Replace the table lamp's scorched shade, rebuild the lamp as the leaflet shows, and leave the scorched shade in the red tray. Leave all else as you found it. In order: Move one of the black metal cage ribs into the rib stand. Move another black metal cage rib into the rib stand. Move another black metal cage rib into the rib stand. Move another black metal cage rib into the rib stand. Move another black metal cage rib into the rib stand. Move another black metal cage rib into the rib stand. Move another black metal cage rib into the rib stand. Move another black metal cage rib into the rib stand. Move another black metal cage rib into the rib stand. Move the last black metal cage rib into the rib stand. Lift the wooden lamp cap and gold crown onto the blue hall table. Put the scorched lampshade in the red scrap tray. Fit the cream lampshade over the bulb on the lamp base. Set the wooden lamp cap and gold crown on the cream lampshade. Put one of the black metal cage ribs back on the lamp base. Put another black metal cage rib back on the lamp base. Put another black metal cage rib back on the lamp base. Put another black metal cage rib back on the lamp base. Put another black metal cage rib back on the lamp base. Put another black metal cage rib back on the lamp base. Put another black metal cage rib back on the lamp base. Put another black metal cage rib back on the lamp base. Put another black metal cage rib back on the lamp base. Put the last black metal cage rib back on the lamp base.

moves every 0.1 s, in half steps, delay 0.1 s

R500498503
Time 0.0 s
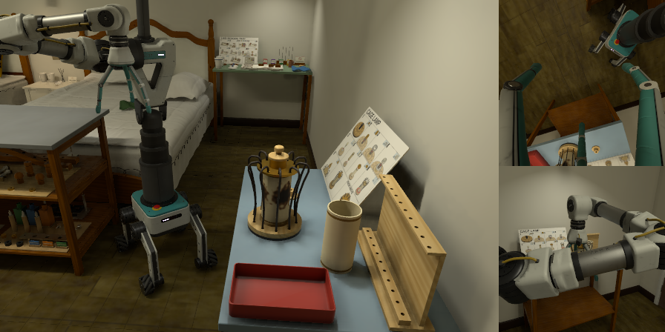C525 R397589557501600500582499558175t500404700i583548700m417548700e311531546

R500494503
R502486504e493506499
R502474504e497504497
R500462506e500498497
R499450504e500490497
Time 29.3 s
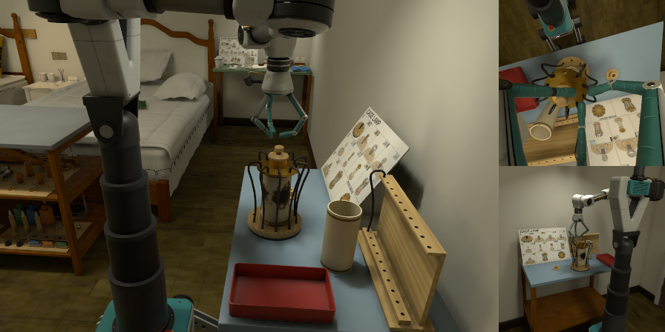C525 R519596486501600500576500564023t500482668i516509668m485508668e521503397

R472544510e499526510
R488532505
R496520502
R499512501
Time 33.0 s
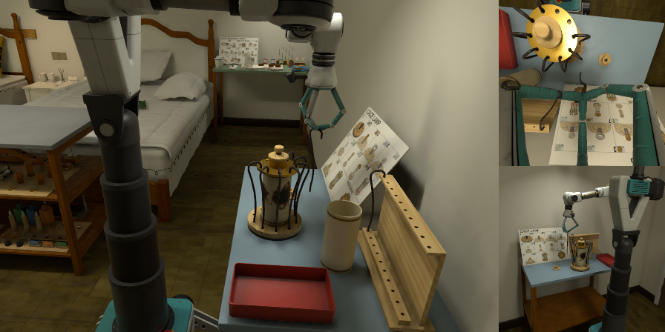C525 R558590486501600502543498590000t500494664i504505667m496504667e522500401

R614504376501454496500
R609510375500458497500
R607516375500462497500
R597528389500468497500e496520478
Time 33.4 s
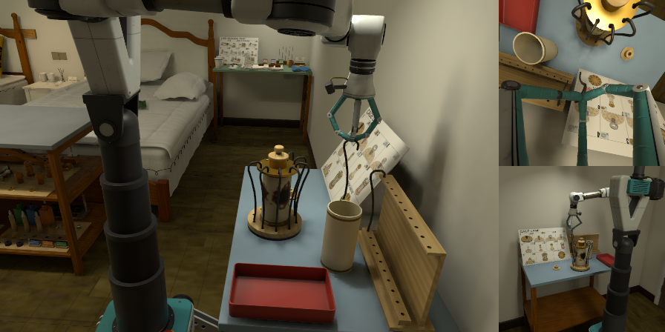C525 R574591468501600504522496598000t500494664i504505667m496504667e520501393

R586538408500474497500e497522492
R559542440
R532540470
R511534491
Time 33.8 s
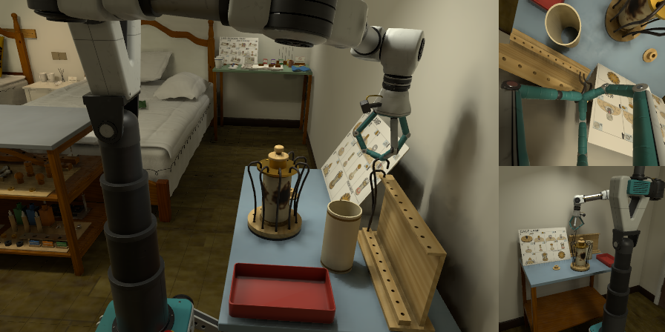C525 R588598453501600504508496600000t500494664i504505667m496504667e520505391

R500526500
hold
R497504503
hold
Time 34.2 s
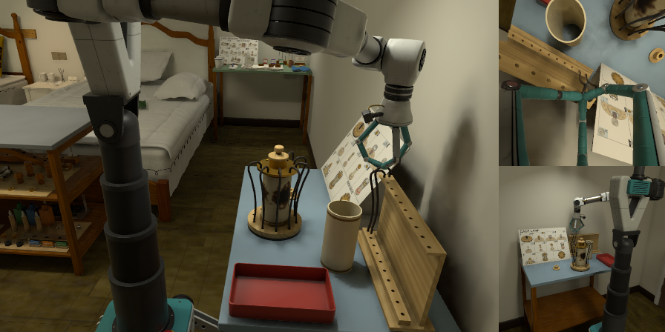C525 R589602452501600504508496600000t500494664i504505667m496504667e520507391

hold
hold
R497498500497500500500
R497500500494500500500
hold
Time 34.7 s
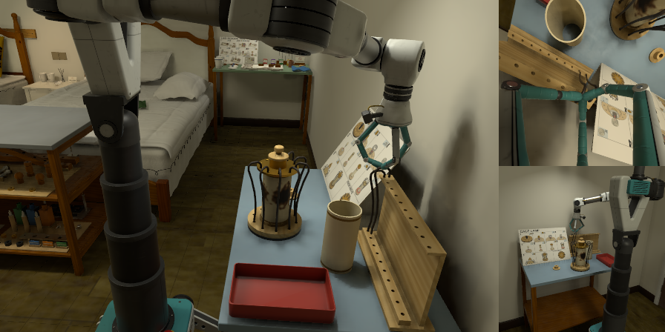C525 R589602452501600503508497600000t500494664i504505667m496504667e520507392

R497502503
R497506503
R497510503
R499514501
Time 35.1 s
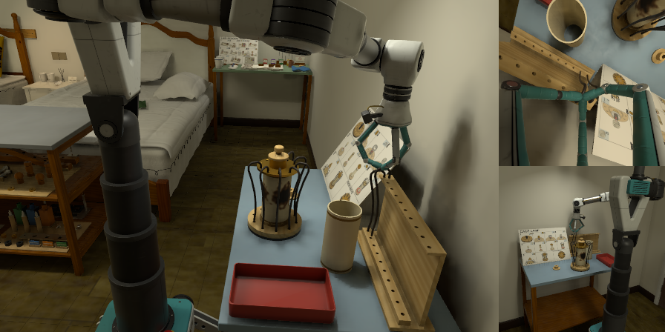C525 R589603452501600501508498600000t500494664i504505667m496504667e520508393

R497514503
R496516502
R496516502
hold
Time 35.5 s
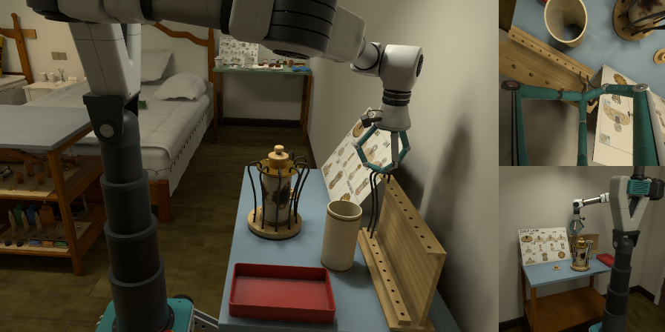C525 R589605452501600502508498600000t500494664i504505667m496504667e520509393

R499504501
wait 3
Rt500517488i479485481m522486481
Rt500507495i491492491m510493491
Rt500494502i506501499m495501499
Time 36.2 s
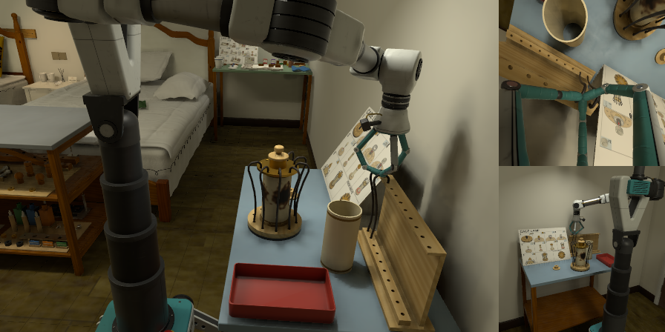C525 R589607452501600502508498600000t500494664i504505667m496504667e520510393

Rt500489504i511504501m489505501
Rt500488504
Rt500493502
Rt500499500
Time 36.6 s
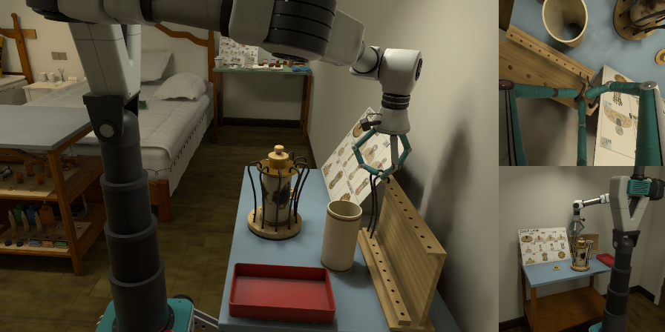C525 R589607452501600502508498600021t500482668i514508667m486508667e520510393

hold
R490490505500504500500
R479474511500506500500t500501500
R452460530500522500500
R415454553499544501500e496468475
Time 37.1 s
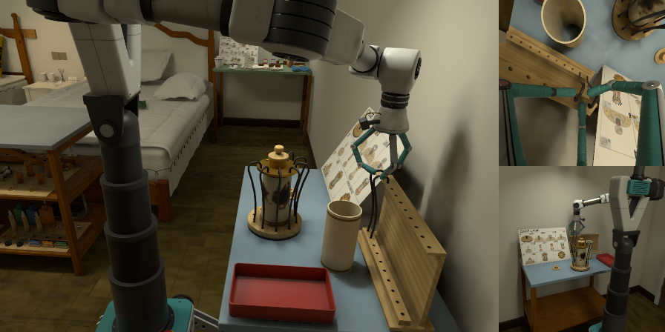C525 R587605453501600501510498599022t500482667i515508667m485509668e520508392

R379458574500572503500e499470480
R359464586500594503500e499474486
R348468592500608503500e501480499
R346470593500618503500
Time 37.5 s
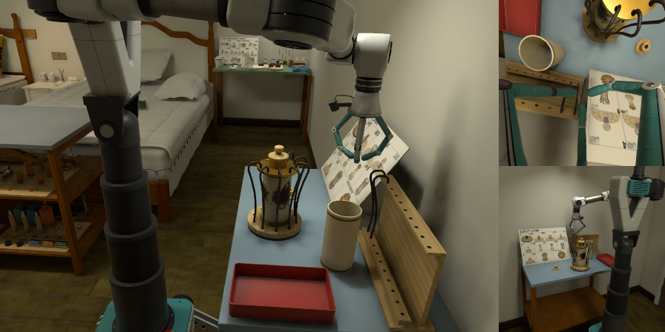C525 R569598464502600501548498588022t500483667i515508667m485509668e519503389

R345472595500620503500
R344476596500618503500
R349490593500606503500
R360508587500588503500e509524553
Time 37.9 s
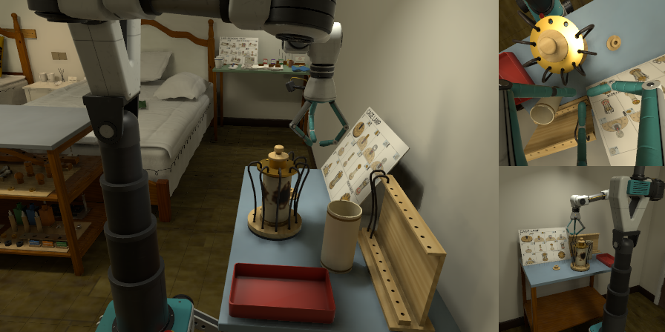C525 R543594479501600500592499539022t500483667i515508667m485509668e521503394

R390526568500564503500e505530548
R430540545501538501500e502532534
R464542522e499528516
R486536509
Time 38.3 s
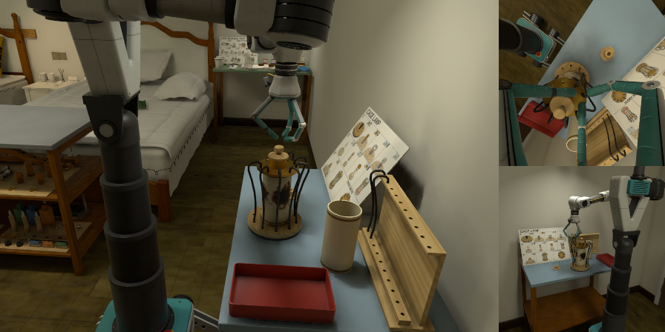C525 R527599490501600499600499505022t500483667i515508667m485509668e521508401

R495522503
R497510503
hold
hold
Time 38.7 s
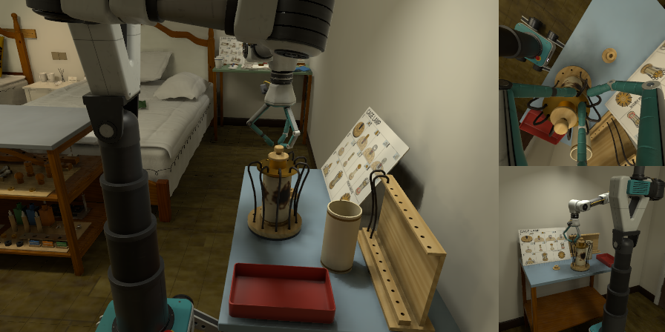C525 R526603490500600500600500504022t500483667i515508667m485509668e521510401

hold
R497512503
R497524506
R497528506
R499522504t500503500i498499500m502498500
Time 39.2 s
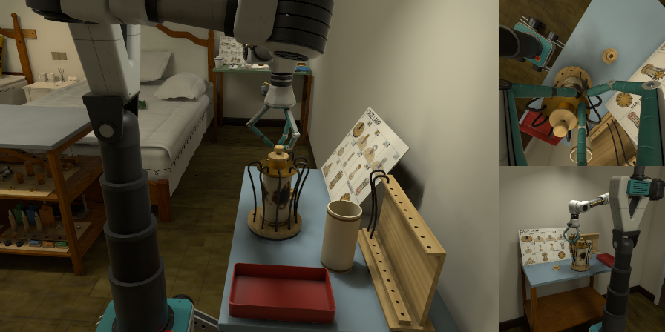C525 R526604490500600500600500504022t500483667i515508667m485509668e521511401

Rt500505500i496498500m504497500
Rt500505500i496498500m504497500
Rt500505500i496498500m505498500
Rt500505500i496497500m505498500
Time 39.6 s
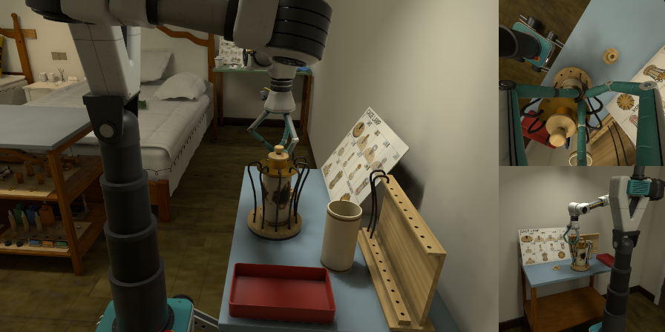C525 R526607491500600500600500504012t500488667i511506667m489506668e521513402

Rt500505500i496497500m505498500
Rt500504497i496497497m504497497
Rt500512491i486492490m513491490
Rt500520484i478486482m522486481
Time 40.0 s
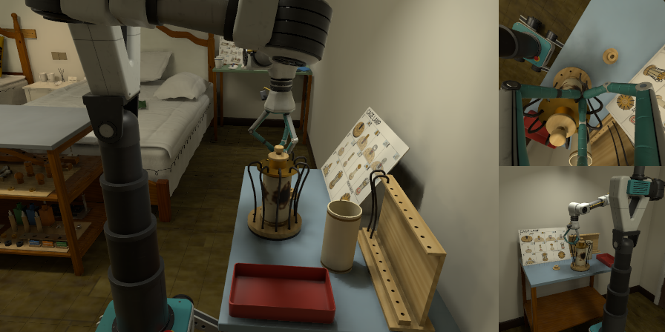C525 R526607491500600500600500504006t500491668i508505667m493506668e521513402

Rt500522483i477485480m523485480
R497496503t500517488i479485482m521486482
R497482503t500517488m521485482
R502464504500498500500t500518488m522485482
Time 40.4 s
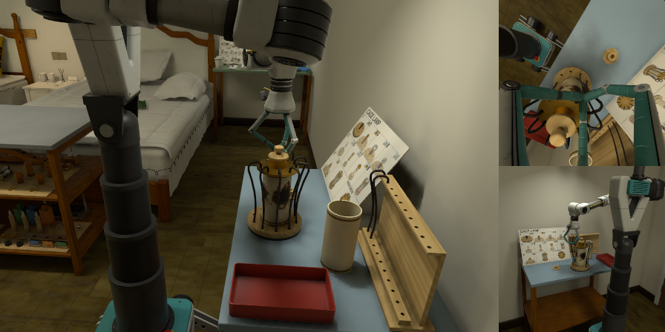C525 R526607491500600500600500504000t500494663i504506665m496505665e521513402

R524448516500488500500
R553440528500476500500
R594444528500458500500
R624450512500442500500e506464524
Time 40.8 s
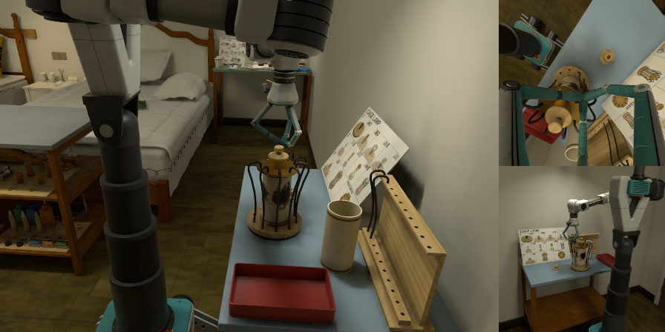C525 R531599493500600500599500512000t500494663i504506665m496505665e522508405

R631462467500426500500e501470487
R625472421501416499500e496474451
R611482382503408497500e490480416
R603486364501406496500e485484409
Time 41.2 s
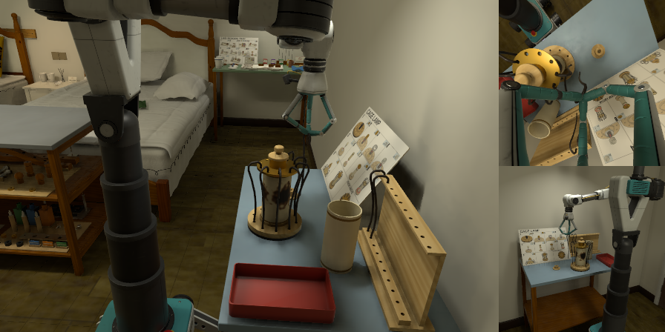C525 R552594487500600501586500551000t500494663i504506665m496505666e521503400

R597490359501404496500e482486412
R597490362501406496500
R603494367498410496500
R607500375498418496500
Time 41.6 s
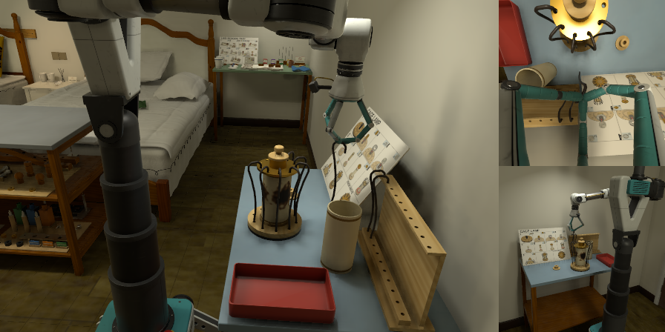C525 R569592464501600503548497588000t500494663i504506665m496505666e519501386

R602516393498432496500
R590532412500446497500
R561542444500466497500
R534540471
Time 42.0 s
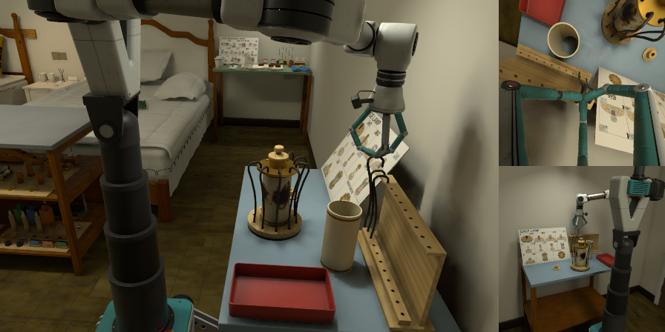C525 R585595446501600503513497599000t500494663i504506665m496505666e518505384

R511534491
R501524499e502510507
R499514501
R497506503499500499500
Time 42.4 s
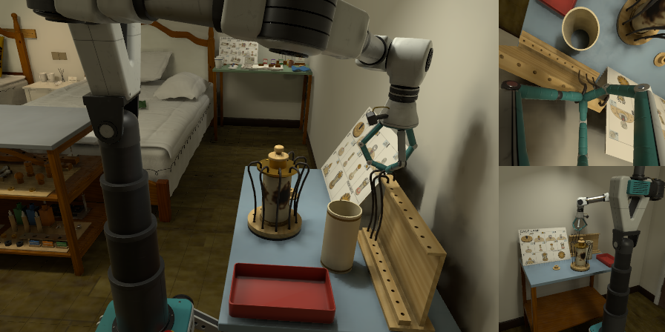C525 R588601444501600503508497600000t500494663i504506665m496505666e518507385

hold
hold
hold
R497498500501498501500
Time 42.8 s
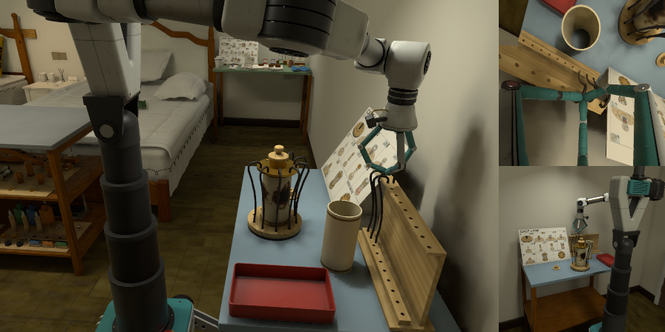C525 R588602444502600503508497600000t500494663i504506665m496505666e518507385

R496502499
R496506499
R497510500
R499512501
